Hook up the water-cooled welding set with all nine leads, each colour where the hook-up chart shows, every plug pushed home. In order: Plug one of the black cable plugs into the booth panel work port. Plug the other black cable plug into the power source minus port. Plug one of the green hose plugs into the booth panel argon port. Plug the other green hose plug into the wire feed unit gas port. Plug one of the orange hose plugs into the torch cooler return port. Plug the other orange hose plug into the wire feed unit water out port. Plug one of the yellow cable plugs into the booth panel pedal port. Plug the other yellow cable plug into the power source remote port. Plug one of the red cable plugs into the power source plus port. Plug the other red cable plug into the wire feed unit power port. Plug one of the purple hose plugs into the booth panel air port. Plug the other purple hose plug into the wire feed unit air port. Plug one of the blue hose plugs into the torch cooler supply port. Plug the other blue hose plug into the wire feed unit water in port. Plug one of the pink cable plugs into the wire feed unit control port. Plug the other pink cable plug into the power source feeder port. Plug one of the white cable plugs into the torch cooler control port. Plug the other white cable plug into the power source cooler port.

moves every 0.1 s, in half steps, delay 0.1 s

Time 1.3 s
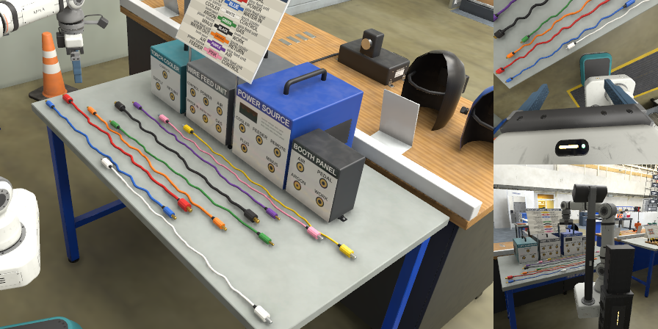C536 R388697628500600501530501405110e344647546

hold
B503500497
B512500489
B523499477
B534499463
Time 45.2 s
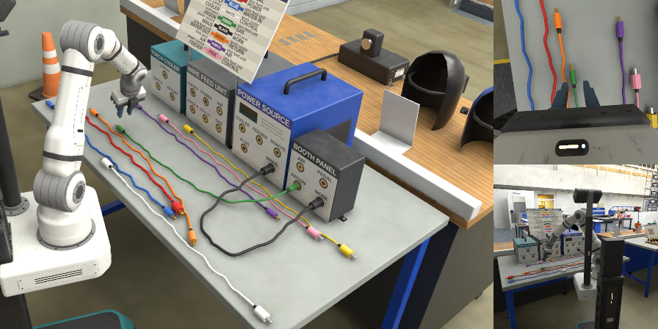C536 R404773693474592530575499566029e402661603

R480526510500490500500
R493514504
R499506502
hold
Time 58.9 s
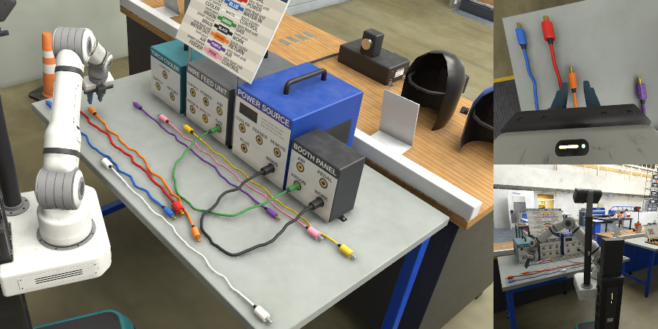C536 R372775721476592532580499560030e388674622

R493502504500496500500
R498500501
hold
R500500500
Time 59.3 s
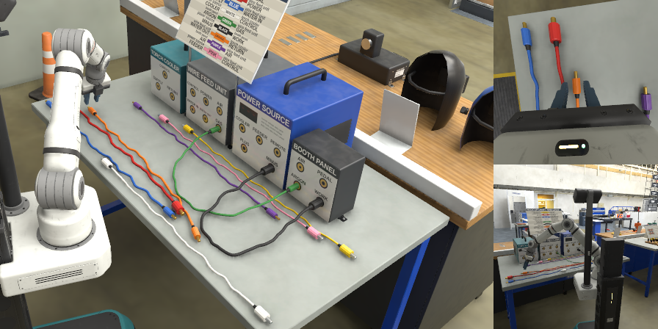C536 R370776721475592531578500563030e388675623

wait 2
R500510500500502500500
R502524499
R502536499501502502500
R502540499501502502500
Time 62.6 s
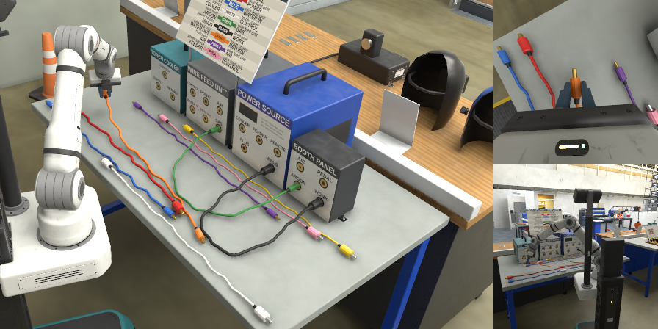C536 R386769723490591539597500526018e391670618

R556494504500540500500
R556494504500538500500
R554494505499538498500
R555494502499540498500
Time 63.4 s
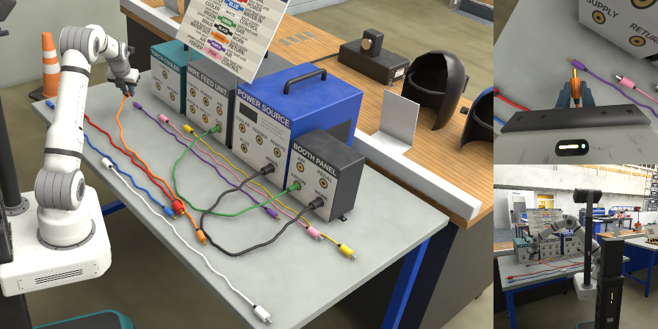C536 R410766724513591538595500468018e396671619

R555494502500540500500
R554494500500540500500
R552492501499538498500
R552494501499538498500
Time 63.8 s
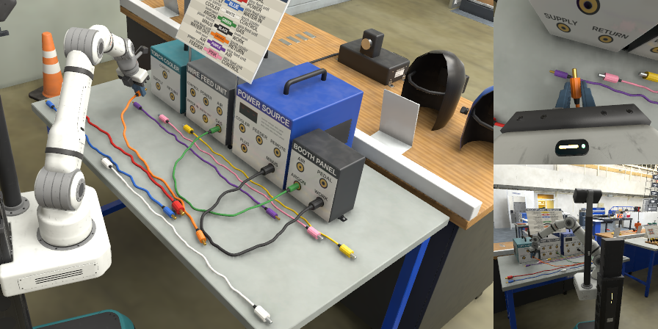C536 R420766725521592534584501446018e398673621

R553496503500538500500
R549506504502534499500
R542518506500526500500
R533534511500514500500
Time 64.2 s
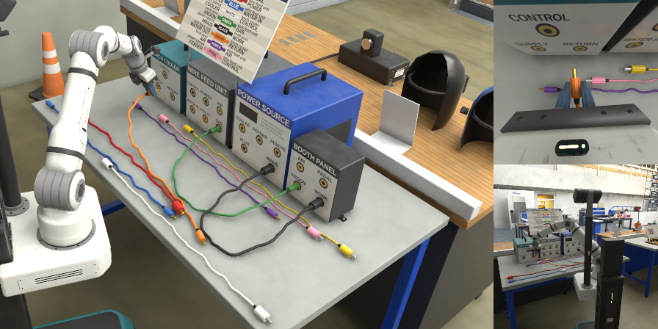C536 R431767726530591527567501426018e401677624

R525542513500506500500
R516540512
R509528508
R503512503
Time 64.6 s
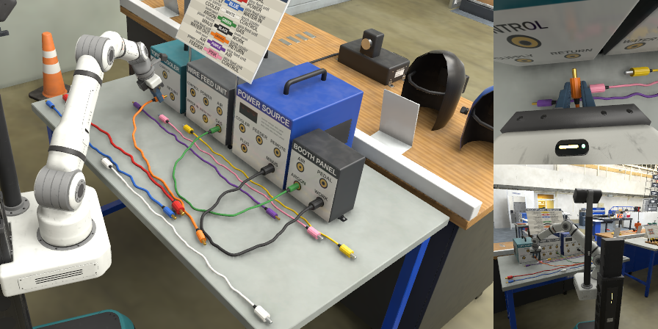C536 R435774728530591527565500424018e403682629

hold
hold
R500500500500502500500
R500500500
R504500505
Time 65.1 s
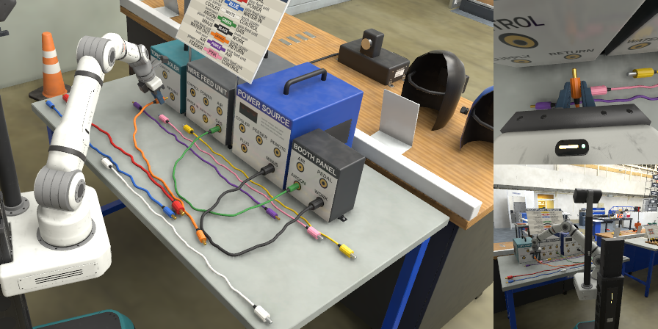C536 R435775728531591527565501424018e403683629

R510500512
R515502516
R518500518
R517500514
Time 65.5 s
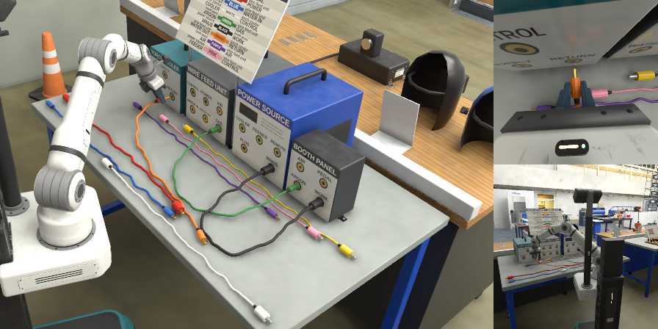C536 R438775731531591526565500424018e404685631

R517498514
R514498511
R506500507
hold
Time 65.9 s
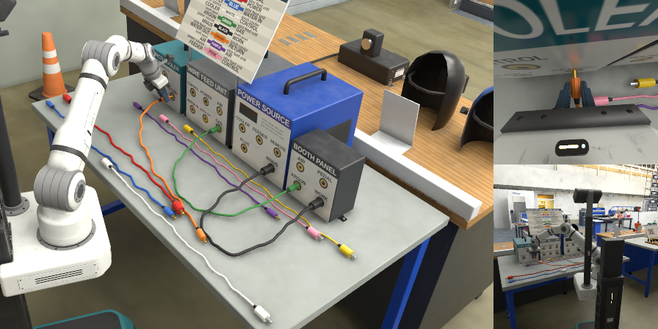C536 R440775733530592526565500424018e406687632

hold
R514500512
R525500522
R528500525
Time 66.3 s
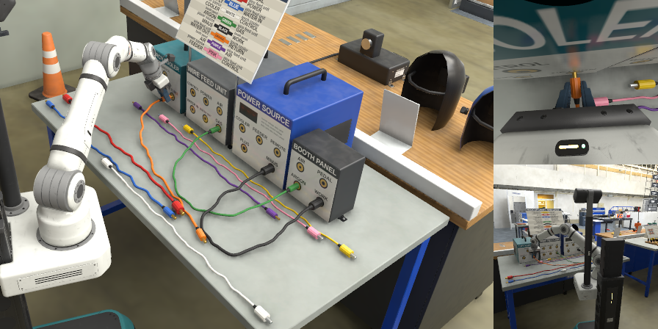C536 R442775734530592526564500424018e407689634

R525500522502498499500
R520500517
R517500516
R509500508
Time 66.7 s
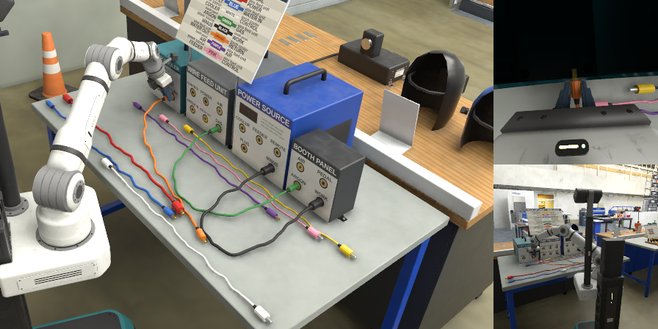C536 R443775735529592525565500424018e408691635

R500500500
R498500499
hold
hold
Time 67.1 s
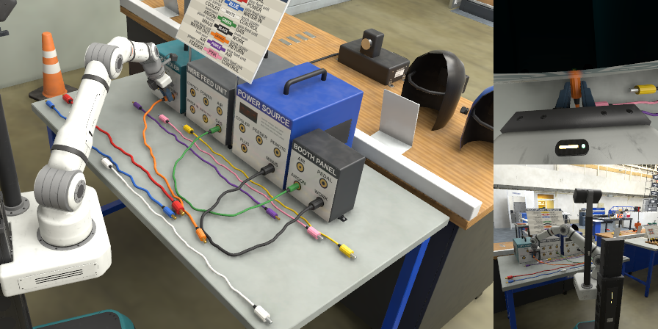C536 R443775735530592527565501424018e407689634

R498498499500500500511
hold
hold
hold
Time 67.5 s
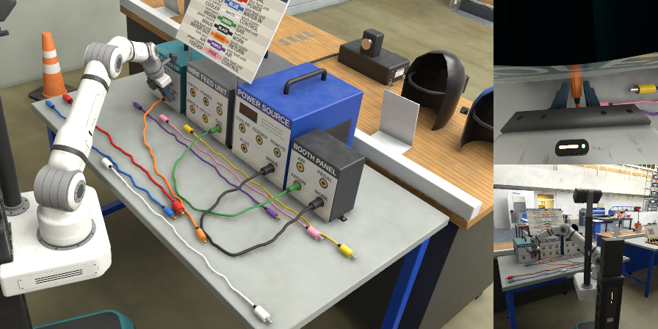C536 R443775735530592527565501424029e407689633

hold
R497488497
R493474492
R487452483500502500500
R486438473500504500500
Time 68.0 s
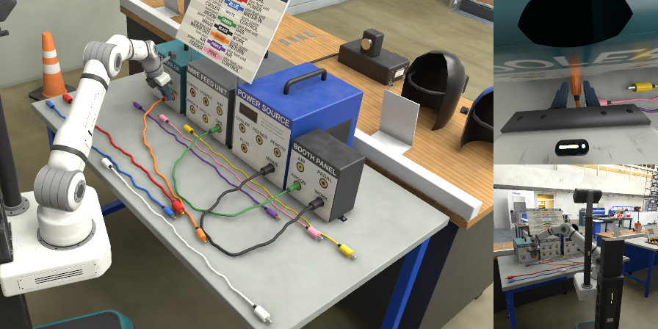C536 R441770733530592526565501424029e406686631

R494444454500510500500
R508462429500518500500
R522482408500526500500
R530494393500532500500
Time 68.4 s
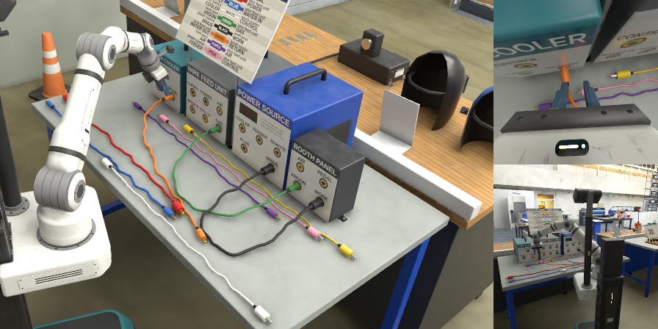C536 R443762717534591522553501415029e405675621

R533502388498534501500
R534504385498534501500
R534504385498534501500
R534504383500536500500
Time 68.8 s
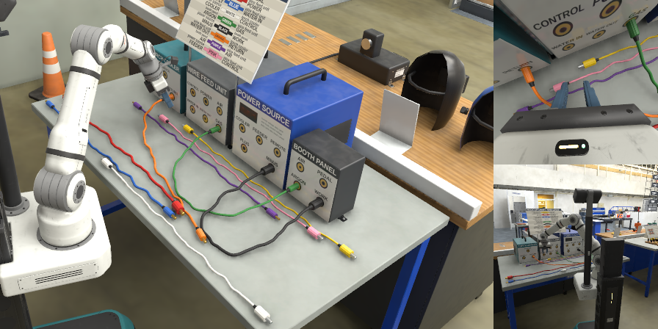C536 R450763694537592514532501405029e405665609

R532504386500536500500
R532504386498534501500
R534504385498534501500
R534502385498534501500
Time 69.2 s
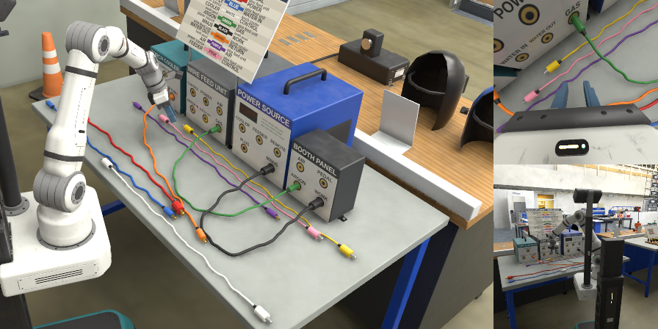C536 R457764671539592504508501400029e406658597

R532502384500536500500
R532502384499536498500
R532504384498534499500
R532504386498534501500
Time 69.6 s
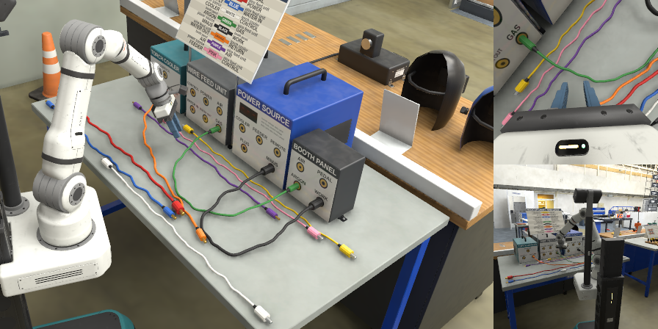C536 R463764647539592495484501401029e406654586

R532504386498534501500
R532502386500534500500
R532502384500534500500
R532502384500536500500
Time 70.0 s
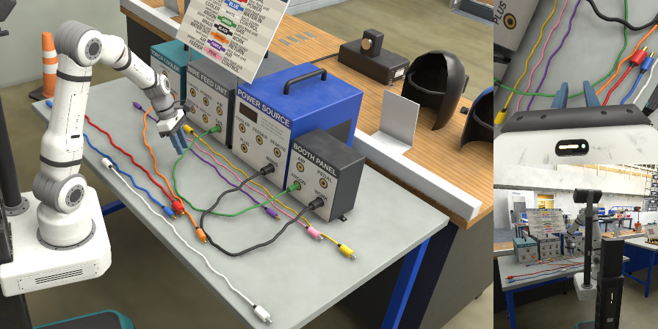C536 R470765624537592486461502408029e406651576

R530504384498536501500
R530504386498534501500
R530502386498534499500
R530502386498534499500
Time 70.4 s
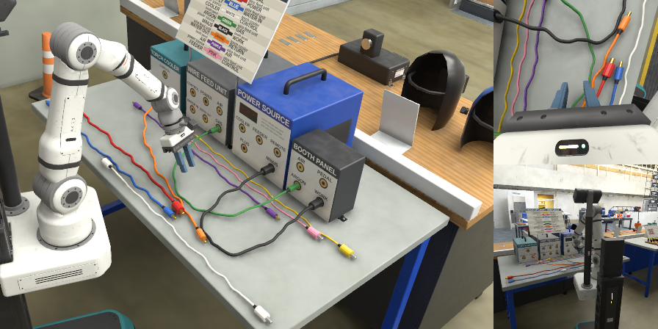C536 R475766603532592478442501418029e406649568

R530502386498534501500
R532502384500534500500
R532502384499534498500
R530502386499534498500
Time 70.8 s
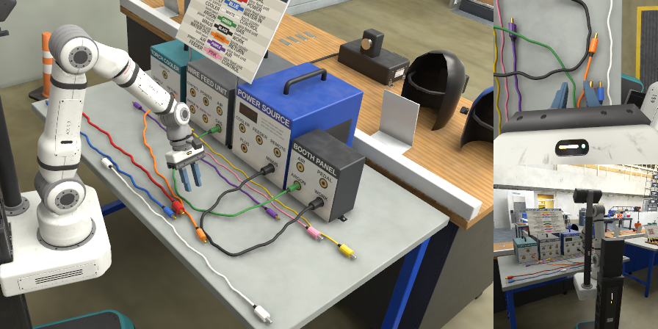C536 R481766580526592471424501434029e407649563

R530502391498534501500
R528502398498530501500
R521502423498522501500
R515500452498514499500
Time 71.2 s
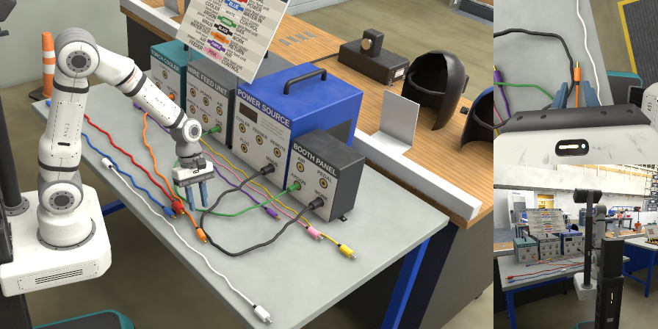C536 R486767560519592467413501451029e410649559

R508498477498508499500
R505498490
R501500498500502500500
R502500499
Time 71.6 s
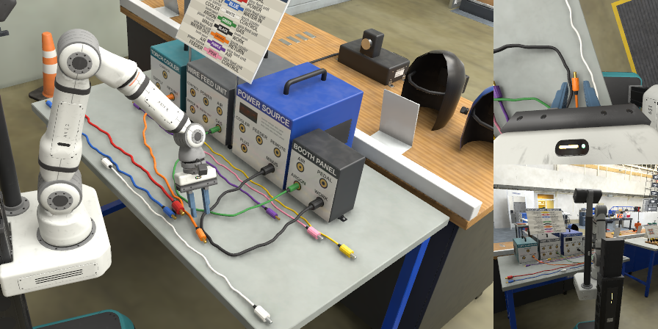C536 R487767556519592465411501455029e411649559

hold
hold
hold
R496506507507500504490
R492514515515498508500
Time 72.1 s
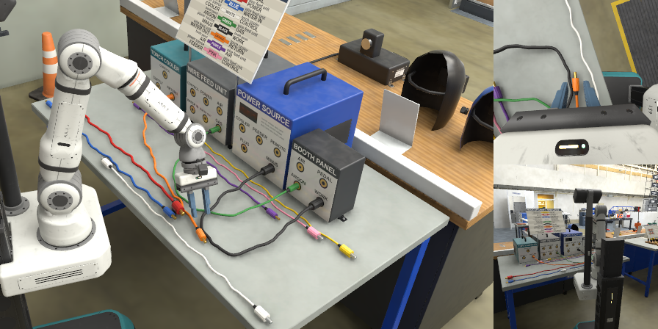C536 R487767557518593467411501455029e411649559

R488522522525498513500
R485528527532498517500
R486534529534498517500
R487540527529498514500
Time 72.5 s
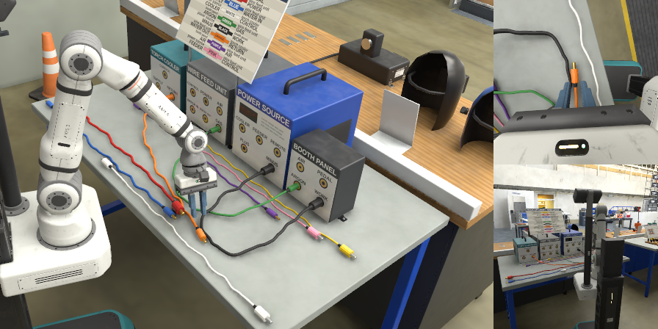C536 R485773562508599486411501454019e414650558

R493550517517500507500
R498560507507500504500
R501560502
R500552500
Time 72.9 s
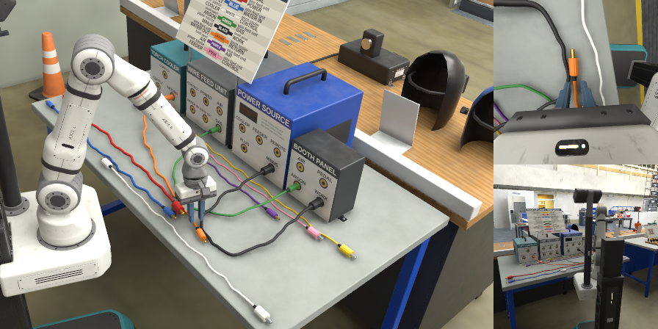C536 R484784564504600494411501454019e424653558

R500536500
R500524500
hold
hold
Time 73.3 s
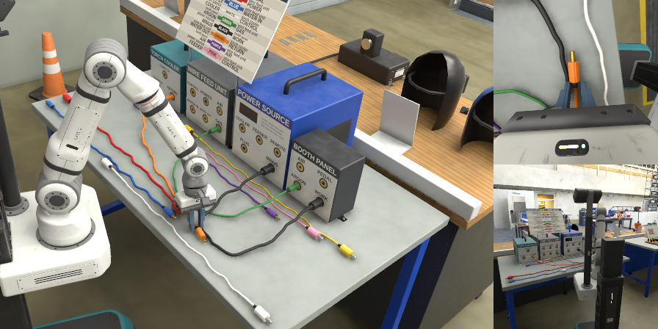C536 R484787564506600495411503454019e427654559

hold
R499520498497500503510
hold
hold
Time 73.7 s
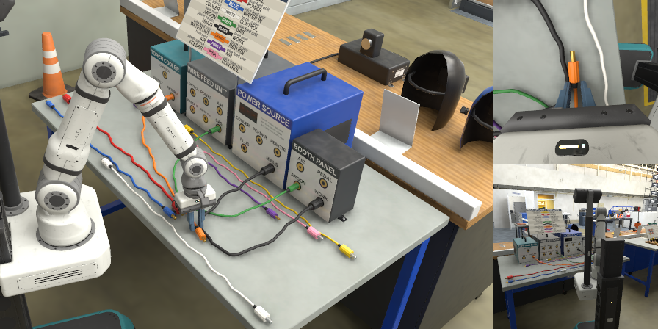C536 R484787564506600495411503454020e426654559

R500520500
R504520501
R508520493
R515520481
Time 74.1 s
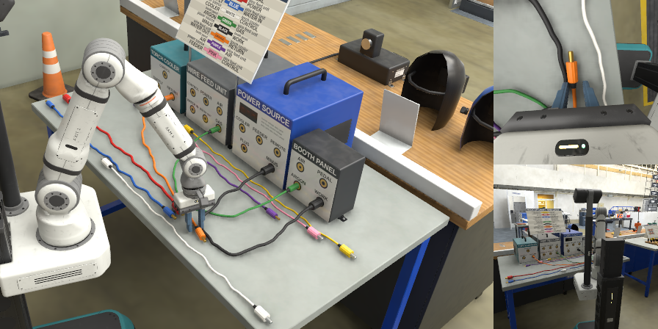C536 R484787564506600495412503453028e426654559

R523520466
R524520455494502502500
R518518461485502498500
R510518472473502494500
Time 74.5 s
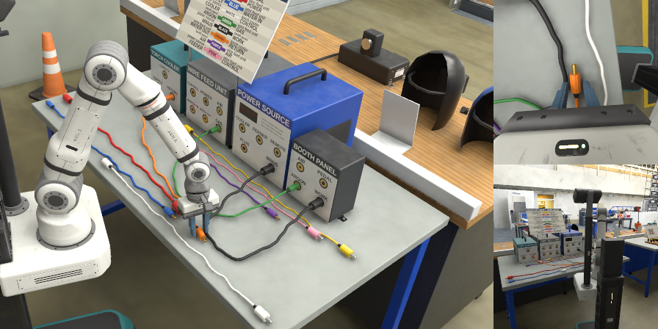C536 R488787558508599493412504453029e428654557

R505516482463502488500
R502516487460504485500
R501516489465504488500
R501516489473504494500
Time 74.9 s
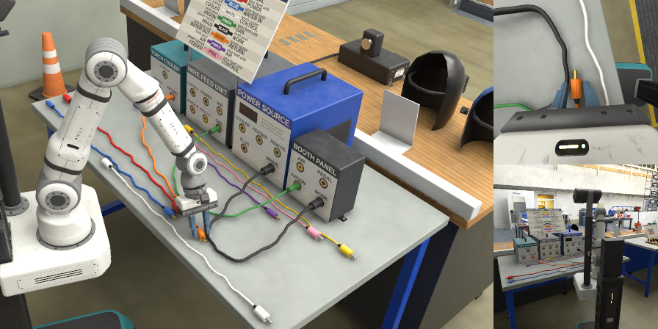C536 R488787557519594473412504453029e427654561

R501516489481502499500
R501516489488502502500
hold
hold
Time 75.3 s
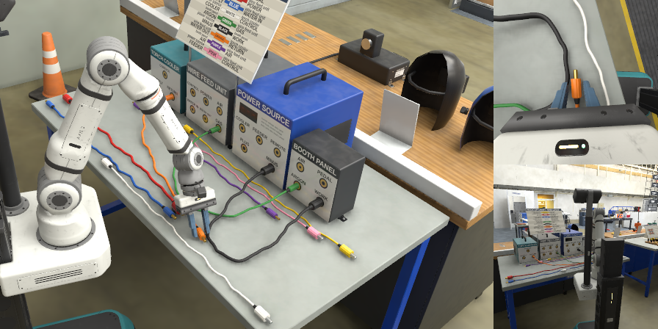C536 R488787557522592467412504453029e427654563

R501508489
R501496489
R501480489495504506500
R500464492495504506500
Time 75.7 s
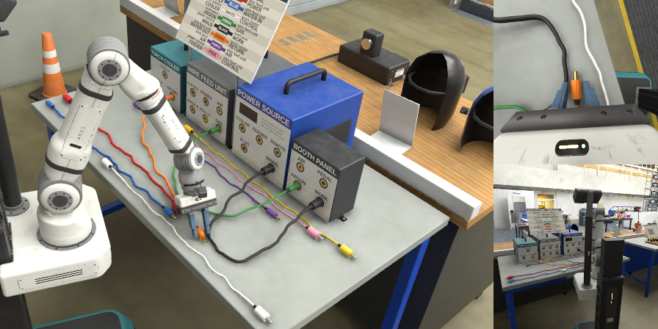C536 R488784556519592465411501454029e426654563

R499462496
R501472496497502503500
R501484496
R501492498
